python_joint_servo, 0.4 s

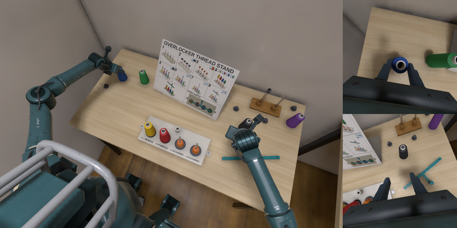R joints 93 63 -85 108 -106 77 46, 527 -301 212, 46 0 -89, 0 -100 0, 53. L joints 89 50 -106 57 -86 48 9, 654 442 89, 47 1 -88, 0 -100 -1, 42. Torso joints 375. Base. Camera 181 -207 963, 37 24 -90, 46 -88 -5
right.servo_j([1.621, 1.106, -1.483, 1.887, -1.853, 1.350, 0.808])
right.gripper.move(0.053)
left.servo_j([1.557, 0.870, -1.844, 1.001, -1.506, 0.845, 0.156])
left.gripper.move(0.042)
torso.move(0.375)
base.move(0.000, 0.000, 0.000)

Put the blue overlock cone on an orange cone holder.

right.servo_j([1.621, 1.107, -1.483, 1.888, -1.853, 1.350, 0.808])
left.servo_j([1.629, 0.908, -1.861, 1.136, -1.570, 0.894, 0.270])
left.gripper.move(0.032)
